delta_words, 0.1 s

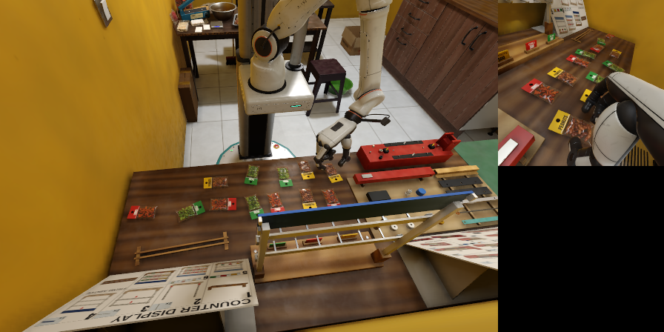R 339 715 545, 10 93 -36, -96 0 -27, 34, tips 22 28 162, 22 105 164, 9 62 106, -14 57 94, -30 55 85. Base. Camera 743, 1 79 61, 100 -1 0

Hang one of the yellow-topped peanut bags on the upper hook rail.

R right 1 down 16 tipright 1 close 1t500500500m500500500r500500500l500500500 B500500500
